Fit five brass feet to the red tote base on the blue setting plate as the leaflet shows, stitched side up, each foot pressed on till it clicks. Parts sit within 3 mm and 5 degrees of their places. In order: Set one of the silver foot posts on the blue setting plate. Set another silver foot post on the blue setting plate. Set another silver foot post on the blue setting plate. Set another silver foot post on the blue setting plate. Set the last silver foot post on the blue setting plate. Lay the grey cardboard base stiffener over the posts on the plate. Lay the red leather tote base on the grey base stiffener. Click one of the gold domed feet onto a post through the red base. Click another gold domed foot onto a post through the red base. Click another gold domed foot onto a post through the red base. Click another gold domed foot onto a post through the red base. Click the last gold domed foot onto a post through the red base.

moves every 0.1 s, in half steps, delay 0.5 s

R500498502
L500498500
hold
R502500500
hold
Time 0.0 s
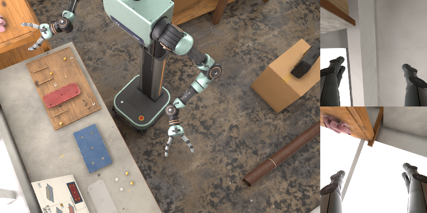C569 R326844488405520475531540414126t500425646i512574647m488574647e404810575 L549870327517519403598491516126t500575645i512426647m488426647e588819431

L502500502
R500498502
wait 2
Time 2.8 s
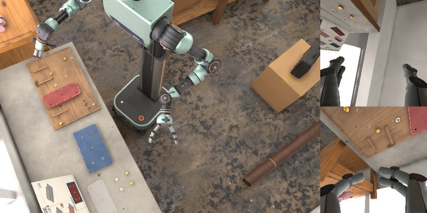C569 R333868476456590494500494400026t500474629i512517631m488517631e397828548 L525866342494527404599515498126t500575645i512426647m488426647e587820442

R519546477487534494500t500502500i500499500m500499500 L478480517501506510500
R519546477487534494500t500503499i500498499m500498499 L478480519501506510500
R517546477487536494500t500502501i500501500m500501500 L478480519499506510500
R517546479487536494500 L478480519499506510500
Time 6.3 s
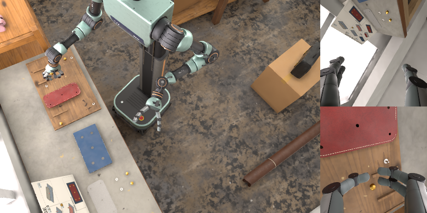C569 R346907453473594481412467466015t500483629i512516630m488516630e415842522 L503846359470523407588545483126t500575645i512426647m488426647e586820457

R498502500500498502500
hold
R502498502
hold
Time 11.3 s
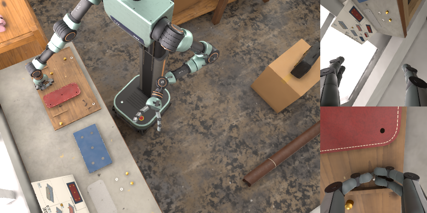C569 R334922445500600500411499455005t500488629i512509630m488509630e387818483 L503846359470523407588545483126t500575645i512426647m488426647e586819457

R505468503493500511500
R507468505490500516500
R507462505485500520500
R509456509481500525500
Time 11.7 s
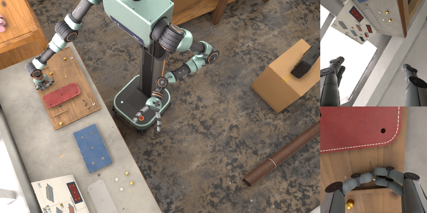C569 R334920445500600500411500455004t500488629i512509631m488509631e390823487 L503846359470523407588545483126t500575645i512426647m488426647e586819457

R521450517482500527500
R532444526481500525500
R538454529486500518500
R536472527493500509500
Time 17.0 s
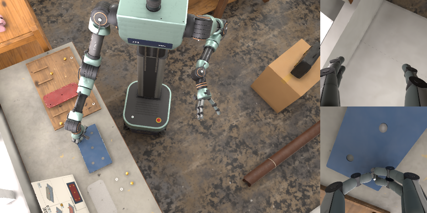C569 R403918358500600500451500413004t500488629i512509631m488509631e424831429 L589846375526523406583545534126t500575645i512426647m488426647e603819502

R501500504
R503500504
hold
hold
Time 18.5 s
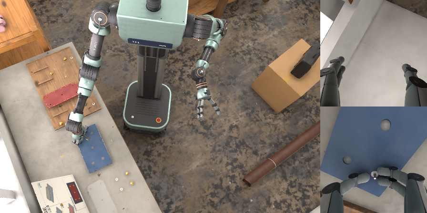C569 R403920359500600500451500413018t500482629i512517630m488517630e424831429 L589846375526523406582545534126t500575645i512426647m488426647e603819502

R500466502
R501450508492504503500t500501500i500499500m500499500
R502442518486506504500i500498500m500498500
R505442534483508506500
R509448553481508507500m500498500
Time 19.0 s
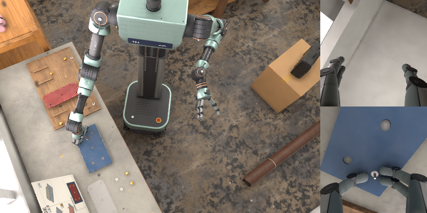C569 R403920359500600500451500413023t500480630i512520631m488520631e424831429 L589846375526523406582545534126t500575645i512426647m488426647e603819502

R516460572479510507500i500499500
R519470590477512507500
R521484604475514508500
R524492616481514507500
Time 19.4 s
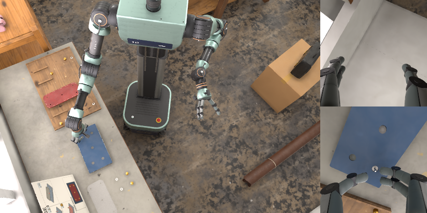C569 R403909361497600492448491415021t500481630i512519631m488519631e423837443 L589846375526523406583545534126t500575645i512426647m488426647e603819502

R524496618492514501500
R524500614502514498500
R524504612505514495500
R524510612506514497500
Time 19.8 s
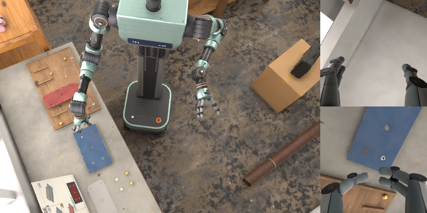C569 R407902378490597476442475422020t500481630i512518631m488518631e421842471 L589846375526523406583545534126t500575645i512426647m488426647e603819502

R521514608504514497500
R516518587500512500500
R512522561500508500500
R509518533
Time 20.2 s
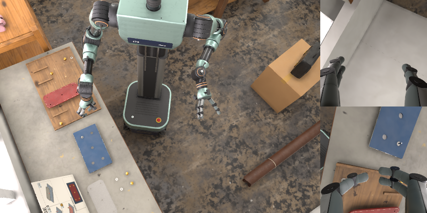C569 R411902399487596475436473428020t500481630i512518631m488518631e419837495 L589846375526523406583545534126t500575645i512426647m488426647e603820502

R504508514502502500500
R500502502
hold
hold
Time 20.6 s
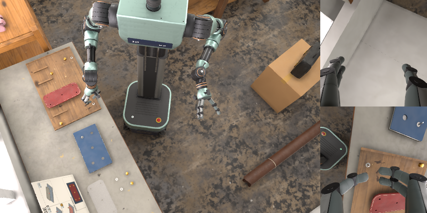C569 R415905419486596477429474434020t500481630i512518631m488518631e420830510 L589846375526523406583545534126t500575645i512426647m488426647e603820502

hold
R499512492507508495500
R498526482514516488500t500502499i500498499m500498499
R496536474520520483500t500502500i500498500m500498500
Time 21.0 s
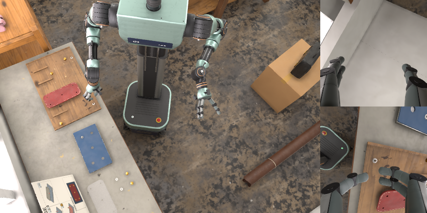C569 R416907422486597478428475435020t500481630i512518631m488518631e421830511 L589846375526523406582545534126t500575645i512426647m488426647e603820502

R496542472522522483500t500501499i500498499m500498499
R497546476520520483500t500503498i500497499m500497499
R500544484516518486500t500500499i500499500m500499500
R501534494511510492500t500502500i500498500m500498500
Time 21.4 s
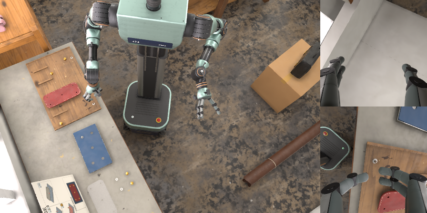C569 R416910420489598483424481438019t500481630i512518631m488517631e421833506 L589846375526523406582545534126t500575645i512426647m488426647e603820502

R502522500t500499502i500501501m500501501
R500512502500500500500
Rt500499501
hold
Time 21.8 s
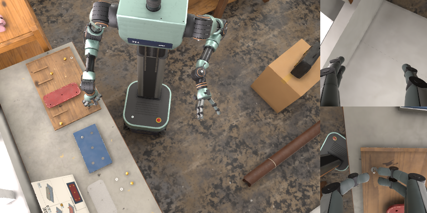C569 R415920415500600499414499449014t500484628i512515630m488515630e422839493 L588846375526523406583545534126t500575645i512426647m488426647e603819502

hold
Rt500504500i500497500m500497500
Rt500505500i500496500m500496500
Ri500496500m500495500
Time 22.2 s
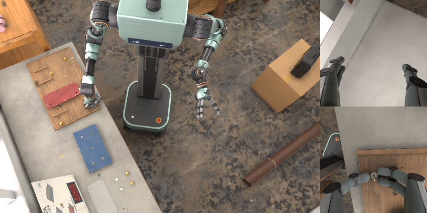C569 R415922416500600500414500449014t500484629i512515630m488515630e423840491 L589846375526523406582545534126t500575645i512426647m488426647e603819502

Rt500503501i500496501m500496501
Rt500503501i500496501m500496501
Rt500498500i500495500m500495500
Ri500495500m500495500
Ri500494499m500494499
Rt500502499i500499499m500499499
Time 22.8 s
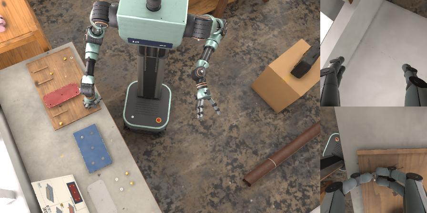C569 R415922415500600500414500449006t500488629i512511630m488511630e423840491 L589846375526523406582545534126t500575645i512426647m488426647e603820502

Rt500505498i500499498m500499498
Ri500499498m500499498
hold
hold
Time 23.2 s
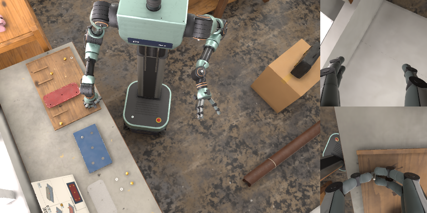C569 R415922415500600500414500449005t500486629i512508631m488508631e423840491 L589846375526523406582545534126t500575645i512426647m488426647e603820502

Ri500497499
hold
hold
hold
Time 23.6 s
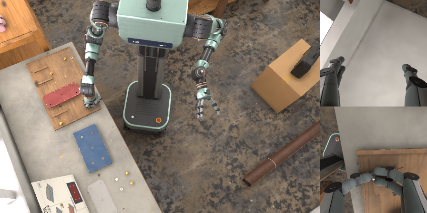C569 R415922415500600500414500449005t500487629i512509630m488509630e423840491 L589846375526523406582545534126t500575645i512426647m488426647e603820502

hold
R498486502
R498468502500502500500
R500450498494510503500
R501442492491518505500
R501440480487526506500
R501444465482530504500
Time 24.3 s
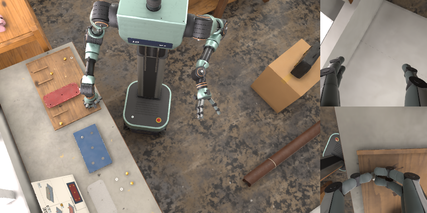C569 R415921416500600500414500449005t500487629i512509631m488509630e423839491 L589846375526523406582545534126t500575645i512426647m488426647e603820502

R503452449480534505500
R504466439480534503500
R505478433478532501500
R505486431478532501500
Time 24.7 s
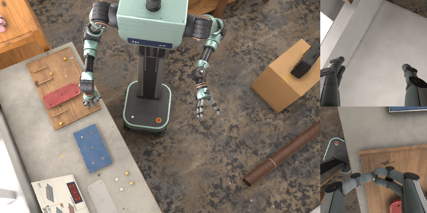C569 R415910414497600494409495460005t500487629i512509631m488509630e419837495 L588846375526523406583545534126t500575645i512426647m488426647e603820502

R505494431487532496500
R502498427497532490500
R502504425506532487500
R502508427512532486500
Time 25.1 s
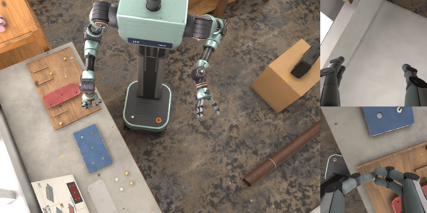C569 R416902400491598480402489486004t500487629i512509631m488509630e422839491 L589846375526523406583545534126t500575645i512426647m488426647e603820502

R502512425516534488500
R503518431517532490500
R503526437517530492500
R501532447517528492500
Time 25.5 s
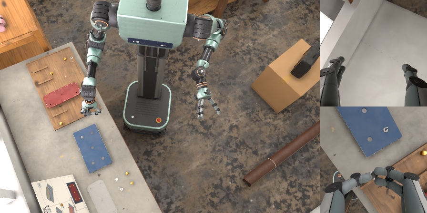C569 R417903385493598481401495510004t500487629i512509631m488509630e427843478 L589846375526523406582545534126t500575645i512426647m488426647e603819502

R501530462513522494500
R501526476508514497500
R501514492504506499500
hold
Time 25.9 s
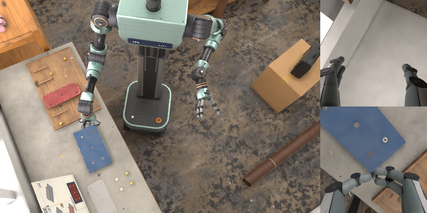C569 R417907372497600493404500529004t500487629i512509631m488509630e430843455 L589846375526523406582545534126t500575645i512426647m488426647e603819502

hold
R500498502
hold
hold
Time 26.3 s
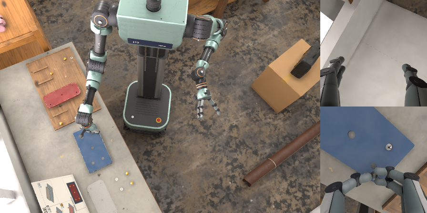C569 R417912366500600500408500540004t500487629i512509631m488509630e431840443 L589846374526523406583545534126t500575645i512426647m488426647e603819502

hold
R498512498
R495526497498500500500
R497534496
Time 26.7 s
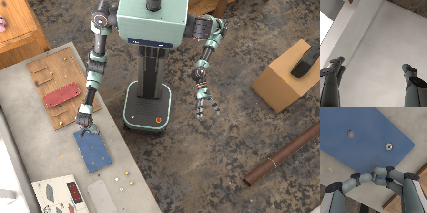C569 R417912366500600500408500540004t500487629i512509631m488509630e431840443 L589846375526523406583545534126t500575645i512426647m488426647e603819502

R498530498
R500522498
R498514500
hold
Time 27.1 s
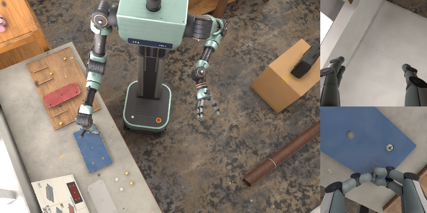C569 R417915366500600500408500540004t500487629i512509631m488509630e431839442 L589846375526523406582545534126t500575645i512426647m488426647e603819502

hold
hold
hold
R500500502
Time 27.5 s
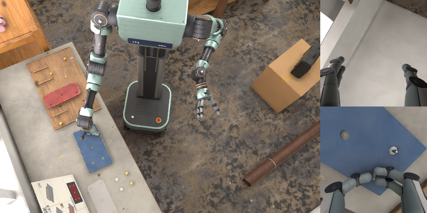C569 R417920365500600500408500540004t500487629i512509631m488509630e431839440 L589846375526523406582545534126t500575645i512426647m488426647e603819502

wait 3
Rt500499499i500502499m500502499
Rt500495500i500507500m500507500
Rt500494501i500508500m500509500
R500498502i500509501m500509501
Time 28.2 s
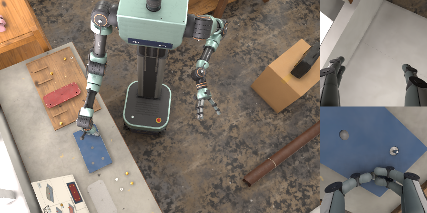C569 R417920365500600500408500540004t500487629i512509631m488509630e431839440 L589846375526523406582545534126t500575645i512426647m488426647e603820502

Rt500496501i500507501m500507501
Ri500504501m500503501
Rt500497500i500502500m500501500
hold
Rm500499500
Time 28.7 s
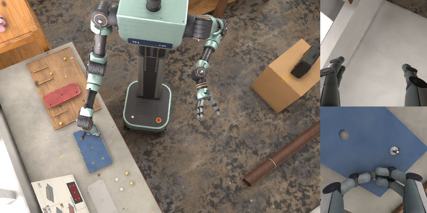C569 R417920365500600500408500540014t500483629i512515630m488515630e432839440 L589846375526523406582545534126t500575645i512426647m488426647e603820502

Rt500501500i500500501
hold
Rt500503499i500498499m500499499
R500492502i500499499
R500480502t500501500m500501500
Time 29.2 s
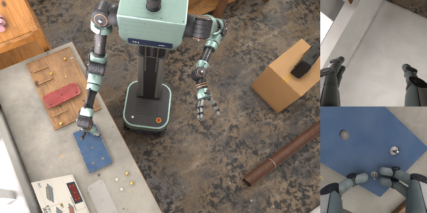C569 R417920365500600500408500540021t500481629i512519630m488518630e432839440 L589846375526523406583545534126t500575645i512426647m488426647e603820502

R499460504496500501500t500498501i500501501m500502501
R497442510490500501500t500497501
R494434529484500504500
R492438556479498507500i500501500
R489450578475496510500
R485466595473496512500
R484480603479498511500
